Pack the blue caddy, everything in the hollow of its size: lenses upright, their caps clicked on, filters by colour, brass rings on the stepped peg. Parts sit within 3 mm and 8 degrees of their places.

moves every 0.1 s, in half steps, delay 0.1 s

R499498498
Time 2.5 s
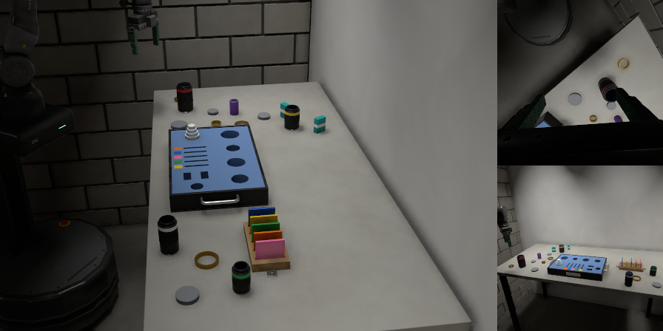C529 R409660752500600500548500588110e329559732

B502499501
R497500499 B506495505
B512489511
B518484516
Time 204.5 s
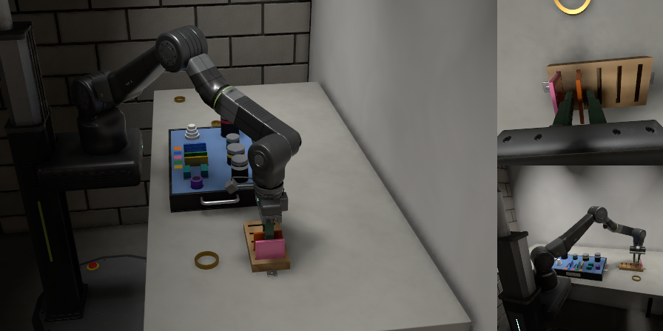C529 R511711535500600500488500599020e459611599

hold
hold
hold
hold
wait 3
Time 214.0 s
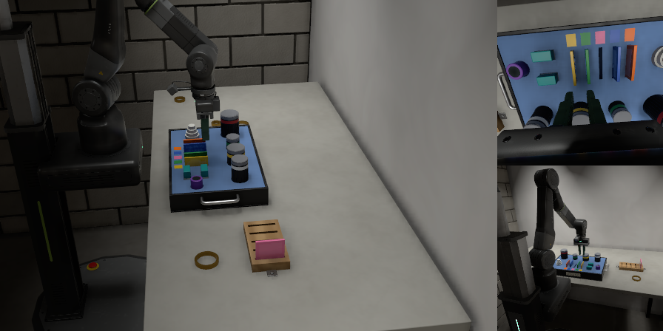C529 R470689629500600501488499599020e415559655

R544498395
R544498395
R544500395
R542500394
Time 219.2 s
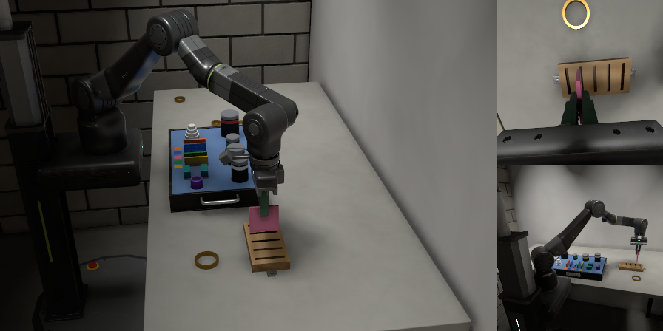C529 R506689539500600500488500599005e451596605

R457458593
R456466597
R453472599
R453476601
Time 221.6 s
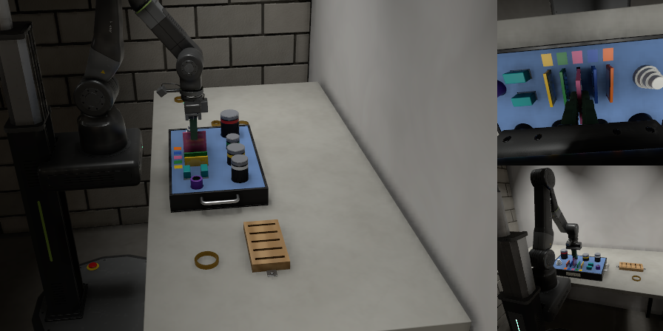C529 R459696643500600500488500599005e413559659

hold
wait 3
R500500500
R502500498
hold
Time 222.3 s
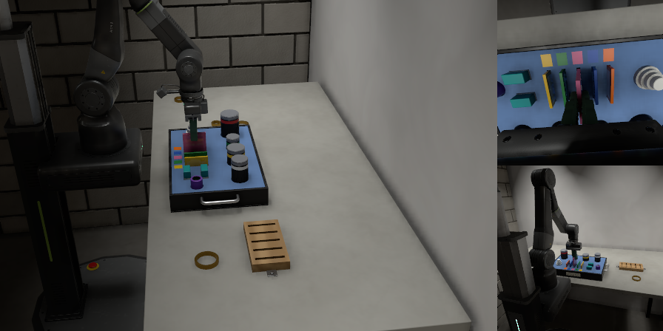C529 R459696643500600500488500599005e414559659

R500500500
hold
hold
R498506500
R498512500
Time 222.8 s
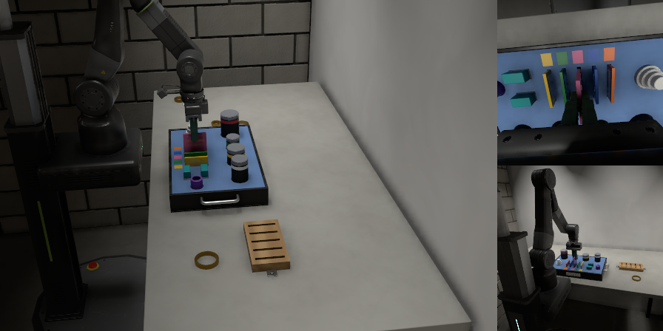C529 R459697643500600500488500599005e414559659

R498516502
R500514502
R500508500
hold
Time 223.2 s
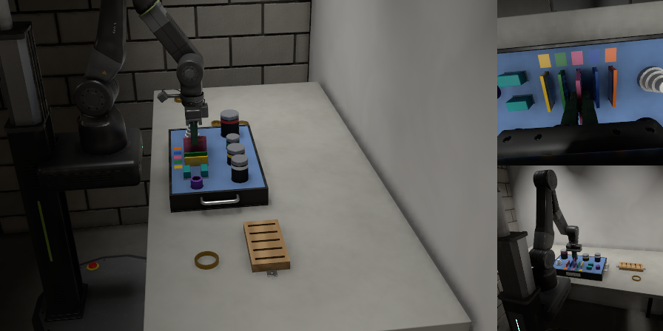C529 R459700643500600500488500599005e417560659

hold
hold
R498516502
R498532500
R500538500
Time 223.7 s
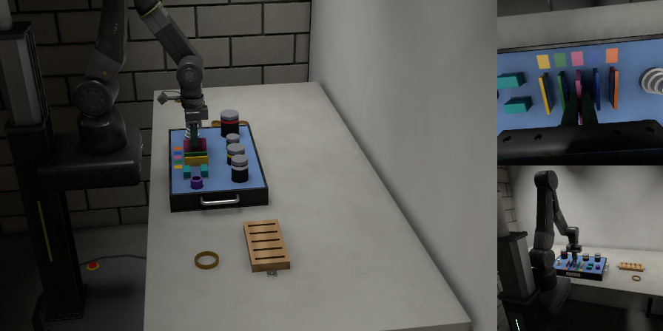C529 R459703643500600500488500599005e422561659

R500534500
R500522502
R498510500500500500511
R498504500
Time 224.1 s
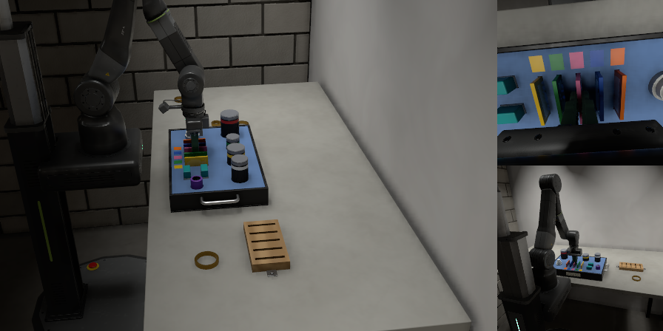C529 R459709643499600500488500599005e429564659

hold
hold
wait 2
R498476500
R499452496500500500540
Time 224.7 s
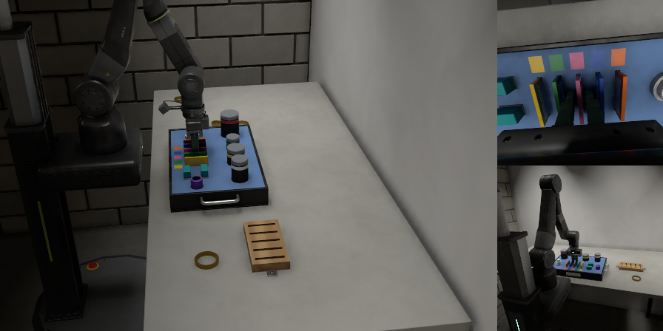C529 R459709643499600500488500599016e429564659

R501434476500500500540
R506430448500500500540
R510448420500500500540
R512472400500500500540
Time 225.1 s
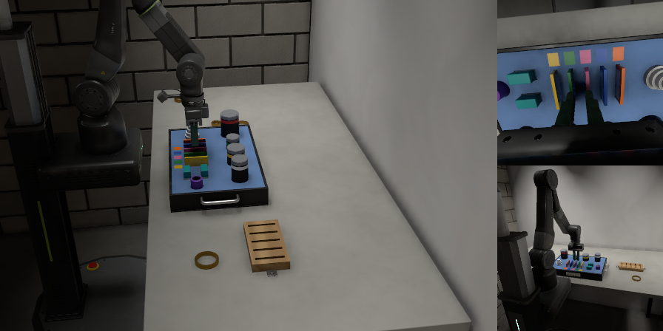C529 R460695635500600500488500599024e414559655

R514492393500500500540
R514502391498500500524
R514506391
R514510391
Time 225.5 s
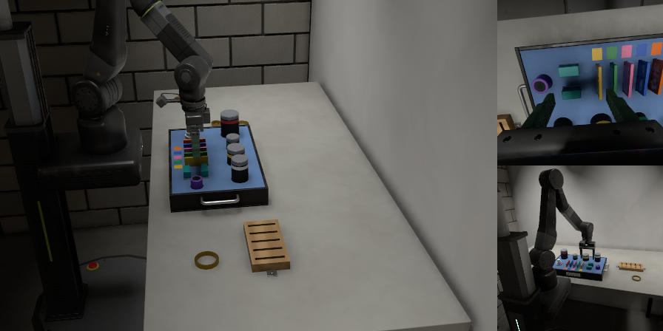C529 R463693615500600501488499599079e417560648

R514512391
R514512391
R514512391
R514512391
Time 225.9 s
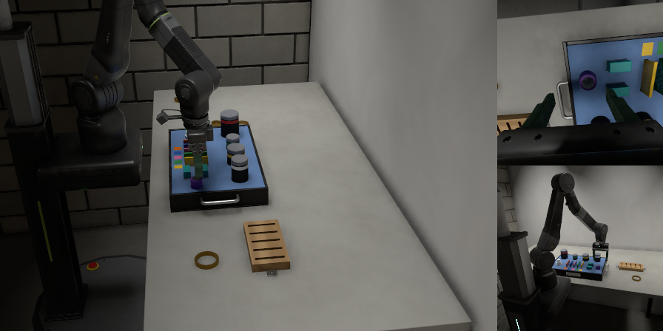C529 R466695591500600500488500599079e425565635

R514512393
R511512394
R511512394
R513514395
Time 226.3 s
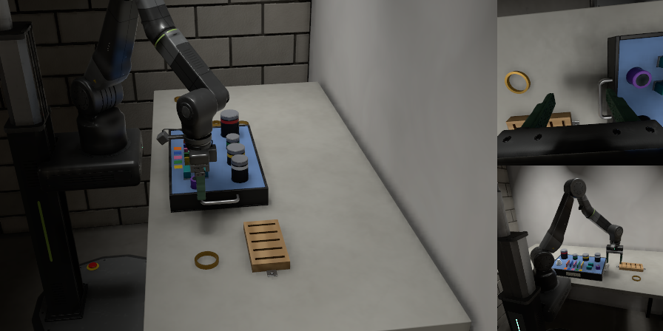C529 R469697567500600500488500599079e431573620

R513518395
R513526396
R512538402
R509548414
